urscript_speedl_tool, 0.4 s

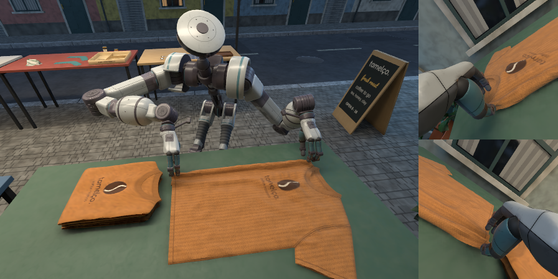R -160 634 636, 3 97 -26, 12 -26 -96, 41, tips 22 27 153, 30 88 154, 6 88 155. L 448 630 709, 4 96 -26, -12 27 96, 40, tips 21 -28 153, 30 -88 154, 6 -88 154. Base. Camera 690, -1 60 80, 100 2 0

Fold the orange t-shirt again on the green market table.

speedl(in_tool([0.001, 0.043, -0.065, 0.00, 0.00, 0.00]), a=5) # right
rq_move(169) # right
set_thumb([0.000, 0.000, 0.000]) # right
set_index([0.000, 0.000, 0.000]) # right
set_middle([0.000, 0.000, 0.000]) # right
speedl(in_tool([-0.001, -0.042, -0.064, 0.00, 0.00, 0.00]), a=5) # left
rq_move(169) # left
set_thumb([0.000, 0.000, 0.000]) # left
set_index([0.000, 0.000, 0.000]) # left
set_middle([0.000, 0.000, 0.000]) # left
set_base([0.000, 0.000, 0.000])
